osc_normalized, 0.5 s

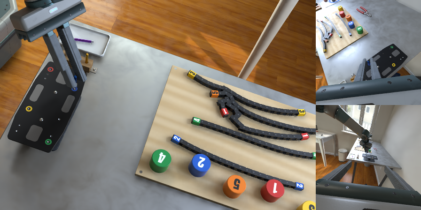R 596 -65 243, 65 70 -30, 75 -65 12, 128. L 904 297 88, 52 26 -82, 45 -89 0, 15. Camera 1411 152 839, -45 32 -83, 31 93 19

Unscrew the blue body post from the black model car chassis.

[0.000, 0.001, 0.000, 0.000, 0.000, 0.000, -1.00, 0.004, 0.008, -0.004, -0.002, 0.009, -0.604, 0.77]
